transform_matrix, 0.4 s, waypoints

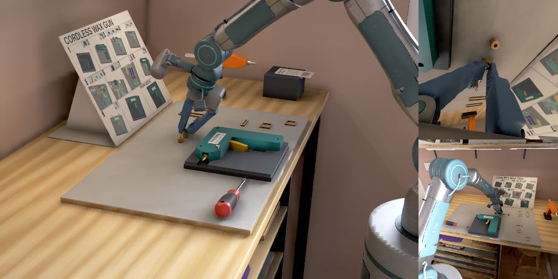R 652 -283 36, 33 -25 -91, 94 6 33, 7. Base. Camera 201 1349 628, 22 -91 -35, -97 -25 5
matrix: 0.027 0.943 0.330 0.652 0.965 0.061 -0.254 -0.283 -0.260 0.326 -0.909 0.036; gripper: 0.007
base: 0.000 0.000 0.000

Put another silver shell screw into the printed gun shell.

matrix: 0.028 0.943 0.331 0.651 0.965 0.061 -0.255 -0.279 -0.261 0.326 -0.909 0.061; gripper: 0.000
